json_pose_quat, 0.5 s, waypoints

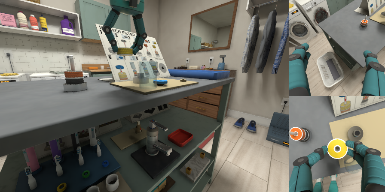R 522 -206 1008, 35 -3 -94, -8 -100 0, 41, tips 0 -29 145, 12 28 146, -12 29 147. L 399 287 1136, 72 -33 -61, -55 -81 -21, 126, tips 0 75 145, 12 -74 147, -12 -74 147. Base. Head -33 15. Camera 173 -51 954, 81 -53 -26, -55 -84 0
{"right": {"position": [0.522, -0.206, 1.008], "rotation": [0.008, 0.983, -0.037, 0.178], "gripper": 0.041, "thumb": [0.000, -0.029, 0.145], "index": [0.012, 0.028, 0.146], "middle": [-0.012, 0.029, 0.147]}, "left": {"position": [0.399, 0.287, 1.136], "rotation": [0.034, 0.842, -0.307, 0.442], "gripper": 0.126, "thumb": [0.000, 0.075, 0.145], "index": [0.012, -0.074, 0.147], "middle": [-0.012, -0.074, 0.147]}, "base": [0.000, 0.000, 0.000], "head": [-0.579, 0.262]}

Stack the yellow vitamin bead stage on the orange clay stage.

{"right": {"position": [0.549, -0.089, 1.018], "rotation": [-0.007, 0.984, 0.029, 0.178], "gripper": 0.026, "thumb": [0.000, -0.015, 0.141], "index": [0.012, 0.018, 0.144], "middle": [-0.012, 0.018, 0.144]}, "head": [-0.576, 0.262]}
